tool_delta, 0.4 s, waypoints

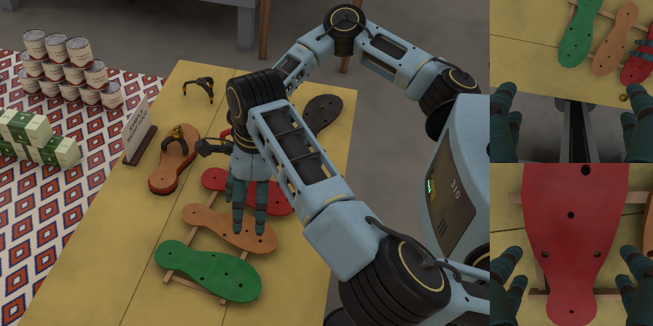R 20 918 783, 0 100 0, -36 0 -93, 103, tips 19 -59 131, 19 60 131, -19 60 131, -19 -60 131. L 25 636 513, 0 100 0, 7 0 100, 112, tips 19 66 131, 19 -66 131, -19 -66 131, -19 66 131. Base. Camera 957, 2 73 68, 100 -2 0

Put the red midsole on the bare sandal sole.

R500500516500500500501t500500500i500500500m500500500r500500500 L500500500500500500500 B500500500
